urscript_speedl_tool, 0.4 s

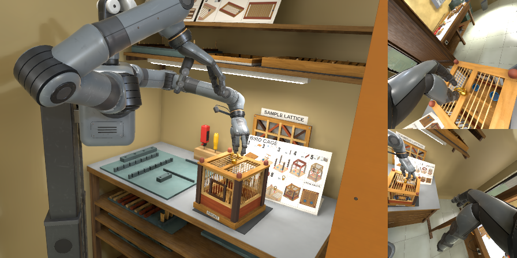R 21 146 877, 0 100 0, 98 0 21, 96, tips 17 -13 122, 29 106 123, 6 107 125, -18 107 121. L 210 463 1274, 0 100 1, -24 -1 97, 27, tips 16 -32 124, 25 -62 125, 6 -91 125, -14 -43 56. Camera 1588, 2 29 96, 100 -6 0

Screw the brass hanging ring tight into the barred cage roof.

speedl(in_tool([-0.001, -0.001, 0.000, 0.00, 0.00, 0.00]), a=5) # right
rq_move(0) # right
set_thumb([0.000, 0.000, 0.000]) # right
set_index([0.000, 0.000, 0.000]) # right
set_middle([0.000, 0.000, 0.000]) # right
set_ring([0.000, 0.000, 0.000]) # right
speedl(in_tool([0.002, 0.001, -0.001, 0.00, 0.01, -1.55]), a=5) # left
rq_move(180) # left
set_thumb([0.000, 0.000, 0.000]) # left
set_index([0.000, 0.000, 0.000]) # left
set_middle([0.000, 0.000, 0.000]) # left
set_ring([0.000, 0.000, 0.000]) # left
